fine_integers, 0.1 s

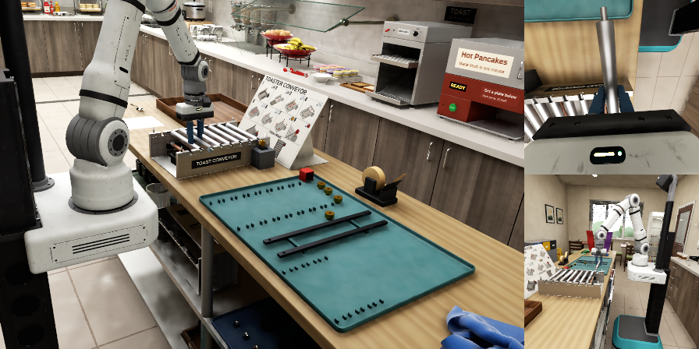R 408 235 150, 0 -1 -100, -100 -8 0, 22. Base. Camera -152 -1054 635, 50 77 -39, 85 -52 6
40759,23503,14968,23062,-21304,116,2207,0,0,0

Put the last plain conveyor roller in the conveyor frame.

40320,28797,14747,23092,-21324,29,6,9,1,1
